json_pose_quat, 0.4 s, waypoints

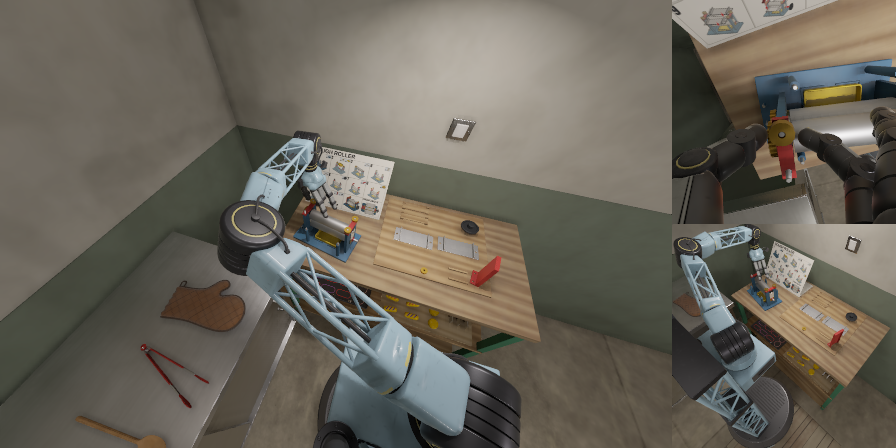R 660 539 1055, 1 -1 -100, -39 -92 0, 33, tips 0 -30 176, 30 99 175, 0 26 177, -30 99 175. Base. Head 17 52. Camera 12 249 1775, 59 17 -79, 29 -96 1
{"arm": {"position": [0.660, 0.539, 1.055], "rotation": [0.003, 0.980, -0.197, 0.003], "gripper": 0.033, "thumb": [0.000, -0.030, 0.176], "index": [0.030, 0.099, 0.175], "middle": [0.000, 0.026, 0.177], "ring": [-0.030, 0.099, 0.175]}, "base": [0.000, 0.000, 0.000], "head": [0.289, 0.901]}

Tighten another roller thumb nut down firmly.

{"arm": {"rotation": [0.002, 0.991, 0.135, 0.004], "gripper": 0.034, "thumb": [0.000, -0.031, 0.176], "index": [0.030, 0.122, 0.159], "middle": [0.000, 0.027, 0.178], "ring": [-0.030, 0.121, 0.161]}, "head": [0.287, 0.901]}
